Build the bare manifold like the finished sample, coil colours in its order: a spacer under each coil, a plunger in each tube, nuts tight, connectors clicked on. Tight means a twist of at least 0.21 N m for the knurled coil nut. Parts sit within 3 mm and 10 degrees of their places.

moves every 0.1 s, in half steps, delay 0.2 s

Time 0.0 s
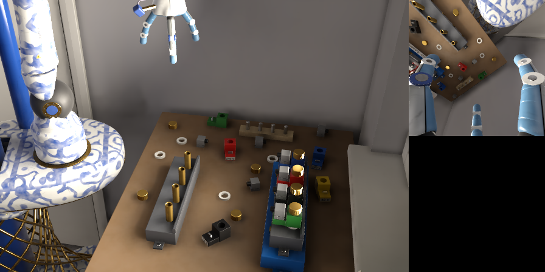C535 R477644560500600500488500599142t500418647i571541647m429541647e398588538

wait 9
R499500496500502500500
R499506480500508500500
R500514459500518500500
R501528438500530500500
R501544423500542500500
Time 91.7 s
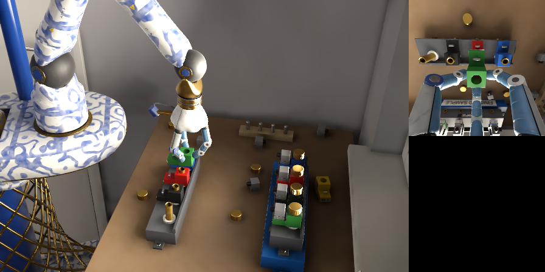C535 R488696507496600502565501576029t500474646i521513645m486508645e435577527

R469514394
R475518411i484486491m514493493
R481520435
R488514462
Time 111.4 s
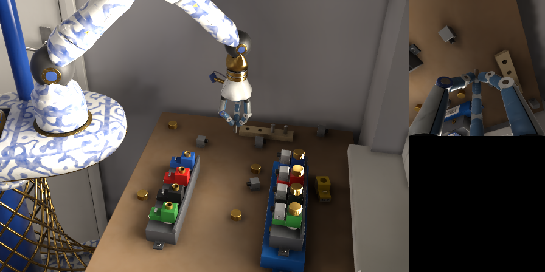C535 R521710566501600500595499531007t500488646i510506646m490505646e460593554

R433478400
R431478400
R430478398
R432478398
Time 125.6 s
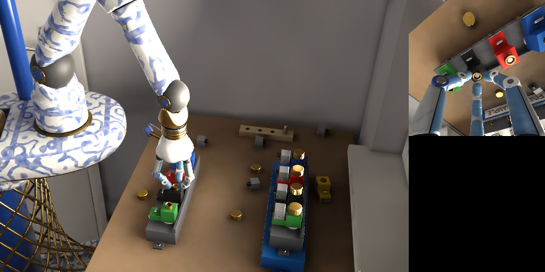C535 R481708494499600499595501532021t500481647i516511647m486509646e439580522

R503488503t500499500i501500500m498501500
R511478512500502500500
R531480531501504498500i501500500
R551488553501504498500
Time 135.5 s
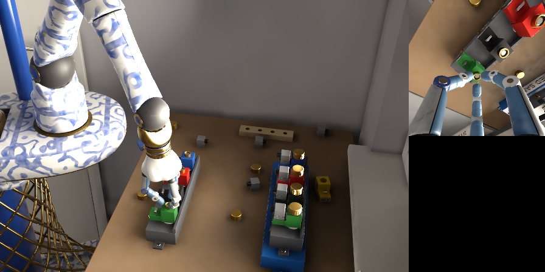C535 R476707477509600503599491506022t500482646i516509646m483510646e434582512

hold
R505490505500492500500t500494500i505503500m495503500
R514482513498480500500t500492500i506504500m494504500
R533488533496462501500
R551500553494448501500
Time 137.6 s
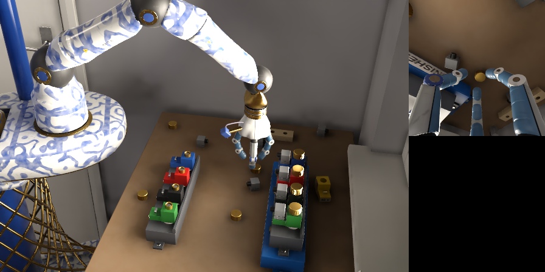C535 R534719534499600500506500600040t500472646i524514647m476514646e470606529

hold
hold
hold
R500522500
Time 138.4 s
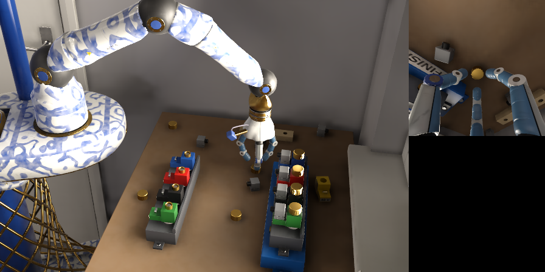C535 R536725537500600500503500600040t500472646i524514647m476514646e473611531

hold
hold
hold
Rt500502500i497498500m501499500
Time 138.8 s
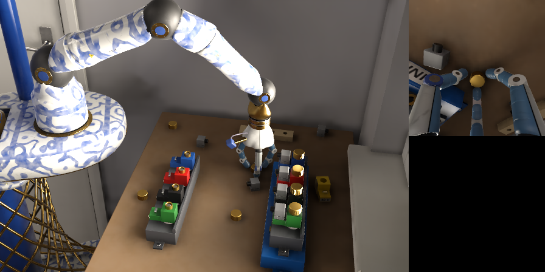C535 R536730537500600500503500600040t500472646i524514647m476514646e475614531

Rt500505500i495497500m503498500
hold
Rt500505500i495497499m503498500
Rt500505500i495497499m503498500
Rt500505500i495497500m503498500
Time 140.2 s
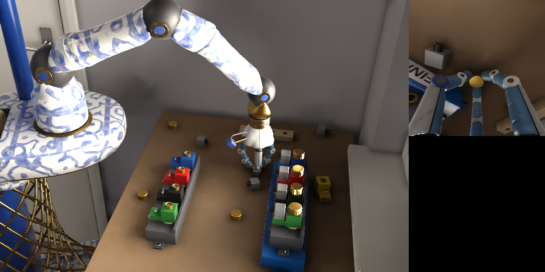C535 R536729537500600500500500600023t500481646i515509646m482511646e474613531

R437456489500432500500t500508496i490494495m510494495
R429458487500428502500t500509496i489493494m511494495
R424458486500426502500t500510495i487492493m513493494
R424460486500426502500
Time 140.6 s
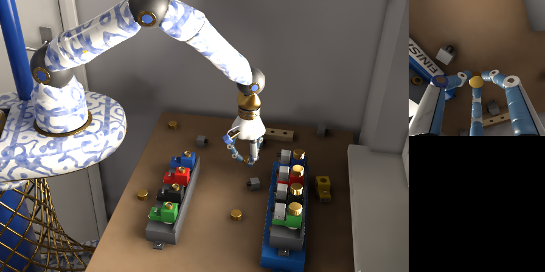C535 R527721535501600500465501594024t500481646i516509646m481511646e467603526

R424464486500426502500t500510496
R422464485500426502500m512492494e437454481
R420466486499426502500e436456485
R420470487499424502500
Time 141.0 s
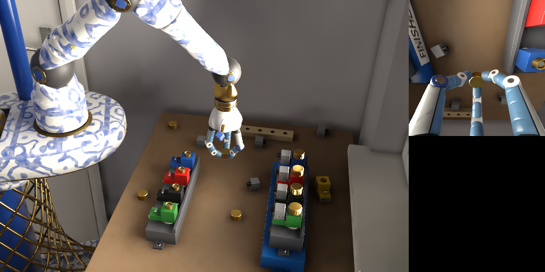C535 R511712533501600500421501562023t500481646i516509646m482511646e454592520

R426476486500424502500
R431480487500426502500
R450490490500442502500e459492469
R472500495500458502500e478506462
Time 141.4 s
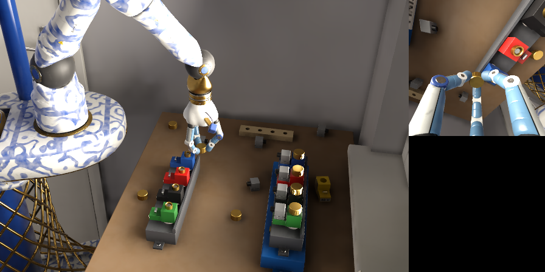C535 R495706530501600500401501511023t500481646i516509646m482511646e440583516

R489504497500478502500e493508473
R496502499500492502500
hold
Rt500508496i489494495m510494495
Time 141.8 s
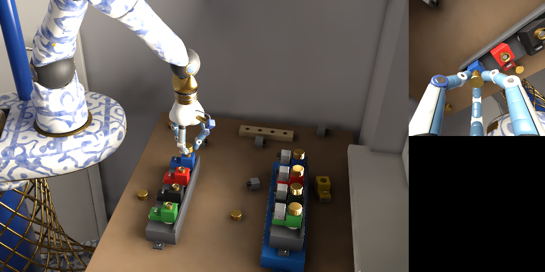C535 R487705529501600500402500478023t500481646i516509646m482511646e434582511

Rt500507497i491495496m508495496
R500502502
R500506500500500498500e502506491
R500510500e503510487
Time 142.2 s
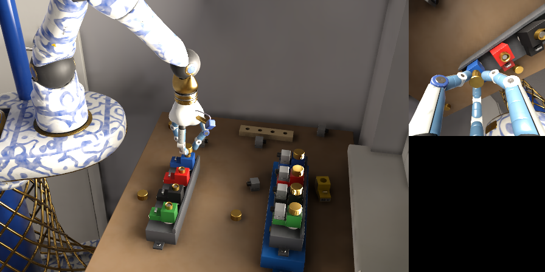C535 R487705529500600500403500477023t500481646i516509646m481511646e435583510

R500512500e505510486
R500512500
R500512500
R500508500
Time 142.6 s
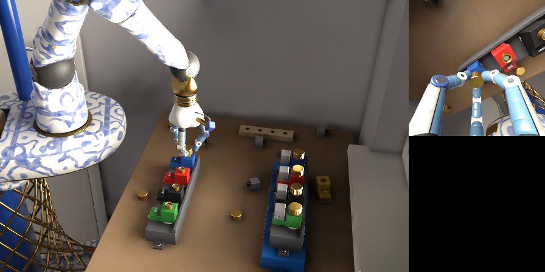C535 R487707529501600500403501477024t500481646i516509646m481511646e435584508

hold
hold
R500500500502544500500
R500500500502590500500
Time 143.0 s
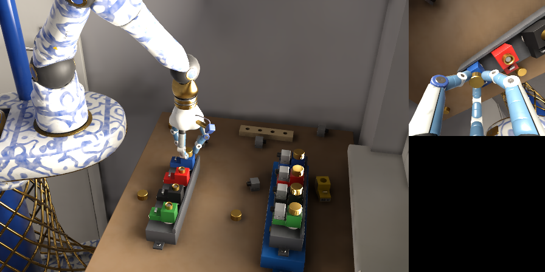C535 R487709529501600500403501477024t500481646i516509646m481511646e437585508

R500500500500608500500m509494496
R500500500500610500500t500508497i489494495m510493496
R500500500502610500500t500509496i487493494m511492495
R502500500502610500500t500510496i486493493m512492494
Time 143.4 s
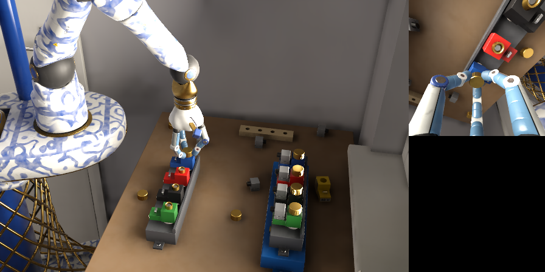C535 R487709529501600500404501528024t500481646i516509646m482511646e437583513

R502500500500608500500
R502500501500608500500m511491494
R502500501500610500500t500509496
R502500500502610500500
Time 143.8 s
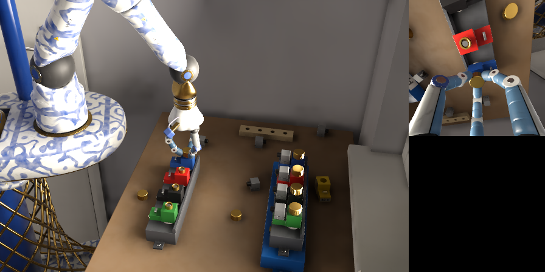C535 R487709529501600500454500589023t500482646i516509646m482512646e438581520

R504500499502610500500
R504500499502608500500
R504500499500610500500
R502500500500610500500
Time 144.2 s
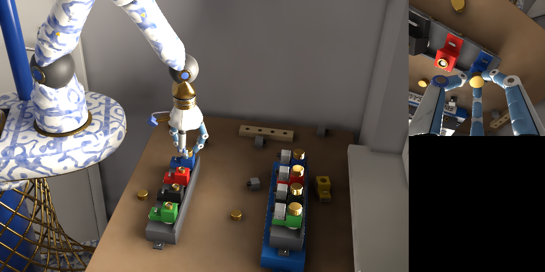C535 R487709529501600500532499595023t500481646i517509646m483511646e439579527

R503500497502610500500i485495493m509491495
R503500497502610500500
R501500498502608500500
R501500498500608500500
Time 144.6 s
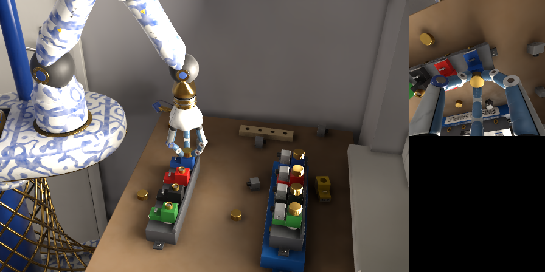C535 R487709529501600500591499542023t500481646i517509646m483511645e440579533

R501500498500608502500
R501500498502608501500
R501500498502610500500
R500500498500610500500
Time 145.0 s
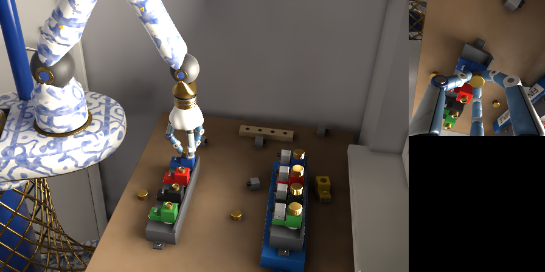C535 R487709529501600500593499464023t500481646i517509646m483510645e442579539

R500500498500610500500
R500500498500610500500
R498500499500608500500
R498500499502608501500
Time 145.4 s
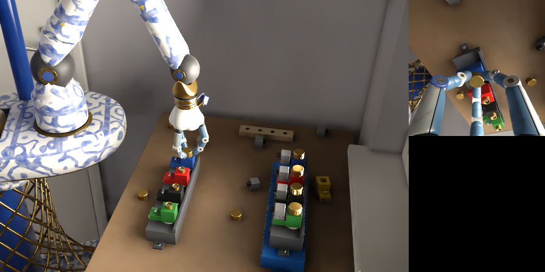C535 R488709529501600500538500408023t500481646i516509646m482510646e443579544

R498500500502608501500
R498500500500610502500i486494493m511494495
R498500500500608500500
R498500500500610500500
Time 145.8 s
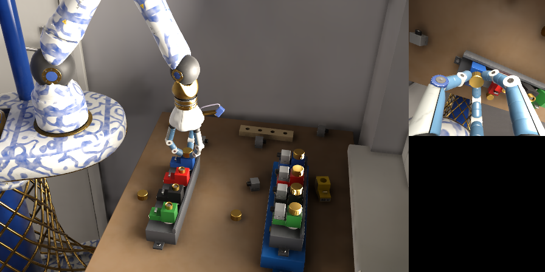C535 R488709529501600500451501413023t500481646i516509646m482510646e444580552

R498500500500610502500
R499502502500608502500
R499502502500608500500
R499500502500610500500
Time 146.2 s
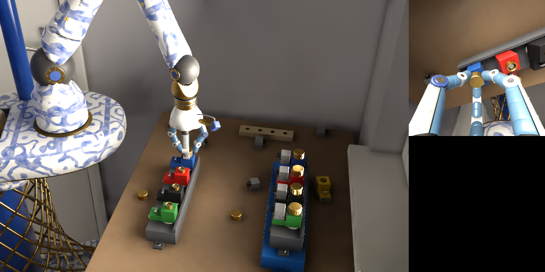C535 R487709528501600500406501465023t500481646i516509646m482511646e445581557

R499502502502608501500
R500502502502602501500e516528556
R500500502500566502500
hold
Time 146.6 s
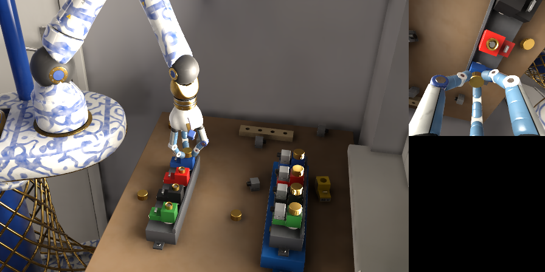C535 R487709528501600500410501543023t500481646i516509646m482511646e447584564

R500502502500502500500m509492495
hold
R500500502
R500500500500500500500
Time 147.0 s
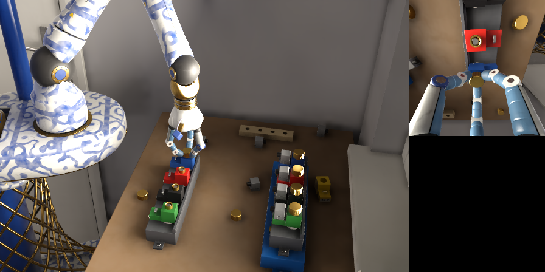C535 R487709528501600500426501567023t500481646i516509646m482511646e448587570

hold
hold
hold
R500500500
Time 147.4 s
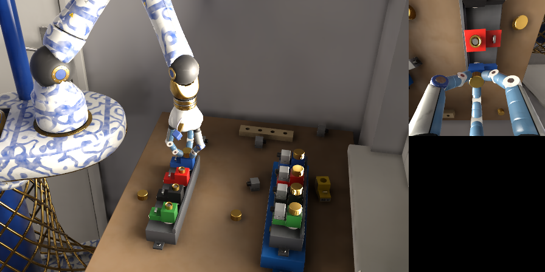C535 R487709528501600500426501568023t500481646i516509646m482510646e448587570

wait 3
Rm510493495
R500500502t500505498i493497497m505497498
Rt500499500i500500501m500500501e503508512
R500502502i501501500m499500500
R500502502500492500500t500498500i501501500m499501500e505508511
R500502500500454500500i501501499m498501499
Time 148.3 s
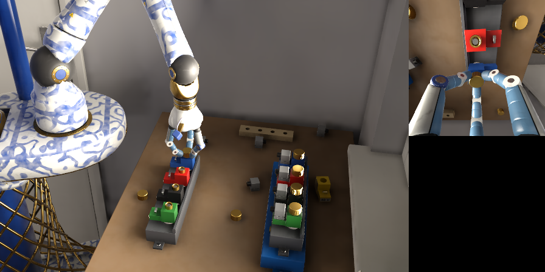C535 R487709528501600500426501567024t500480646i516509646m481511646e448587571

R500500502500414500500t500497500i502501500m497502500
R500498500500394498500i503501500
R500498500500390498500i502501499m499500500e486476452
R499498502498390499500t500499500i502501500
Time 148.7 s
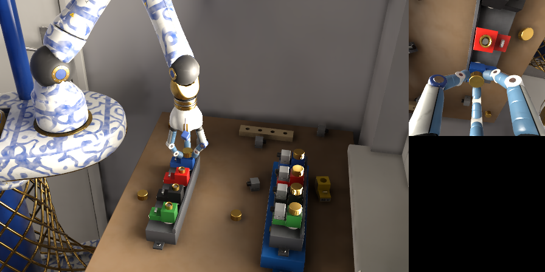C535 R487709529501600500409500541030t500477647i519511646m480512646e448587570

R500498500498388499500t500499500m500500501
R500498500500388500500
R500500500500390500500t500499500i501501500
R500500500500392498500m500501500
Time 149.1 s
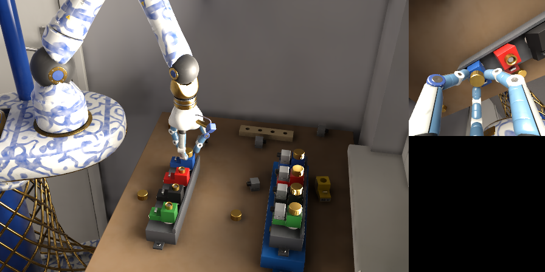C535 R487709529501600500408501461033t500475647i521512646m478512646e446583561

R500500500500390498500
R500498500500390500500
R500498500498390500500m499500500
R500500498498390499500
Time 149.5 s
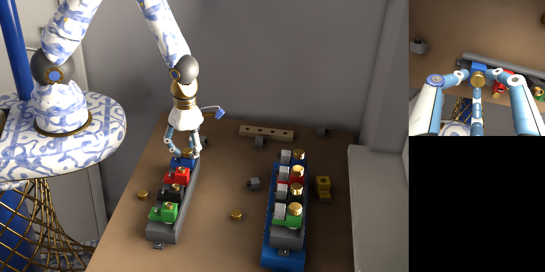C535 R487709529501600500465500406035t500474647i522513646m478513647e444580553

R500500498500390500500
R500498500500390500500
R500498500500390500500
R500500500500390500500
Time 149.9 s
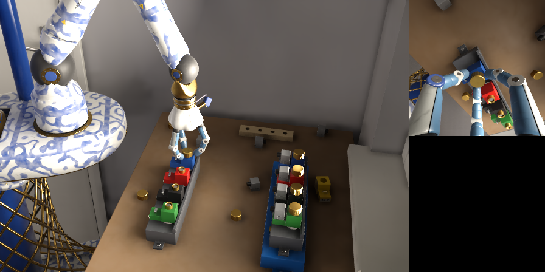C535 R487709529501600500544499410035t500474647i522513646m478513647e443579547

R502500500500390500500
R502500500498390499500
R500498500498390499500
R498498500498390500500
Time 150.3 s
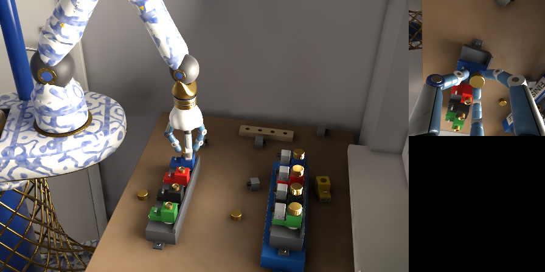C535 R487709529501600500596499471035t500474647i522513646m478513647e442579541

R500500498500390500500
R500500498500392500500
R500500500498390500500
R500500500498390500500
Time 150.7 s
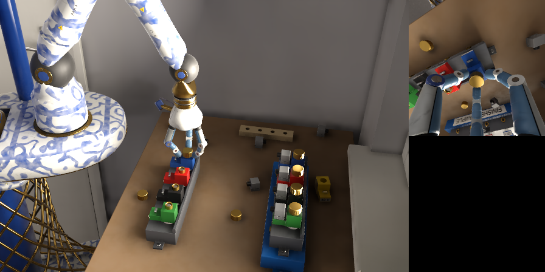C535 R487709529501600500587499549035t500474647i522513646m478513647e441578536

R500500500498388500500
R500500500500390500500
R500500500500392500500
R500500500498392500500
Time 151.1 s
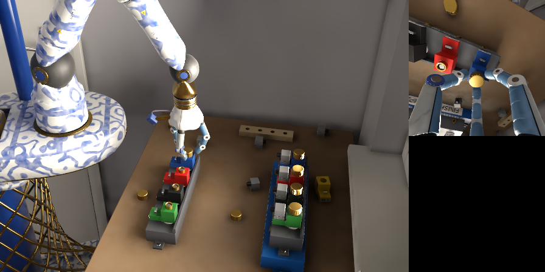C535 R487709529501600500524500597035t500474647i522513646m478513647e440579530

R500500500498390500500
R500500500500390500500
R500500498500390500500
R498500499500390500500
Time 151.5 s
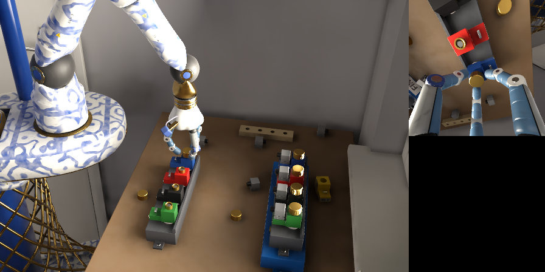C535 R487709529500600500446500584035t500474647i522513646m478513647e439580524

R500498500500392498500
R500500500500390500500e493512458
R500500500498396500500e493522440
R500500500500436500500
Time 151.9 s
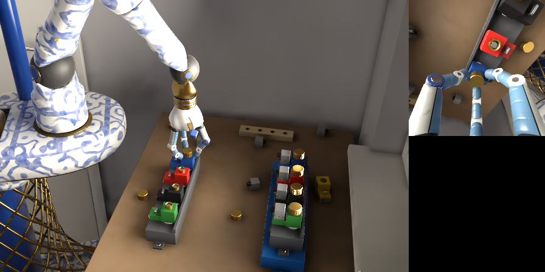C535 R487709529501600500402501519035t500474647i522513646m478513647e438582517

R500500500500478498500
hold
R500500500
Rt500503500i498499500m503499500
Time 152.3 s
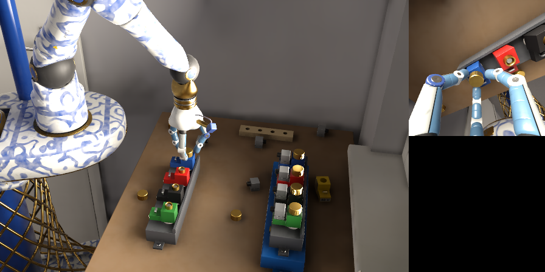C535 R487709529501600500405501469035t500474647i522513646m478513647e437585509

Rt500505500i496498500m505498500e499506488
Rt500505500
Rt500505500i496497500m504497500
Rt500501500i496497500m504497500
